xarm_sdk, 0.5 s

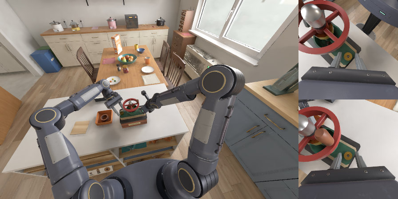R 506 -70 123, 46 31 -83, 57 -82 1, 42. L 510 90 125, -44 -35 -83, -63 78 1, 42. Base. Camera 52 -17 719, 66 -15 -73, -22 -98 0
right.set_servo_cartesian([506.2, -70.1, 123.2, 179.5, -34.0, 35.2])
right.set_gripper_position(325)
left.set_servo_cartesian([510.1, 90.0, 125.4, 179.6, -34.1, -140.9])
left.set_gripper_position(325)
base.move(0.0, 0.0, 0.0)

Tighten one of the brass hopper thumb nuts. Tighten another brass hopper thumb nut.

right.set_servo_cartesian([478.4, -104.9, 191.8, 179.7, -33.8, 45.0])
left.set_servo_cartesian([536.3, 124.1, 192.7, 180.1, -33.9, -132.9])
